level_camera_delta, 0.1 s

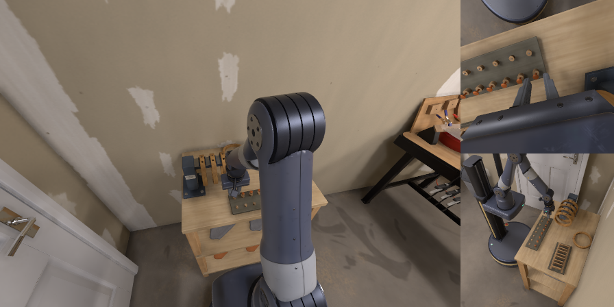R 18 642 440, -2 100 8, -98 0 -22, 27. Base. Head -10 43. Camera 711, 0 68 73, 100 0 0

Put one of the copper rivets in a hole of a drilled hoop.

R502505501500500502492 B500500500
